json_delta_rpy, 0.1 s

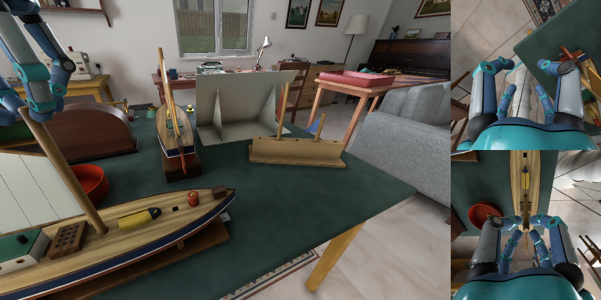R 391 55 286, -1 2 -100, -64 77 3, 23, tips 0 -18 123, 18 0 123, 0 18 123, -18 0 123. L 322 330 146, 0 0 -100, 100 8 0, 53, tips 0 33 123, 33 0 123, 0 -34 123, -33 0 123. Base. Head -28 32. Camera 156 -42 337, 75 -40 -53, -47 -88 0

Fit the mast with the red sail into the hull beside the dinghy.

{"right": {"position": {"x": 2.7, "y": -9.7, "z": 7.4}, "rotation": {"roll": 0.0, "pitch": 0.0, "yaw": -2.4}, "grip": 0.20}}
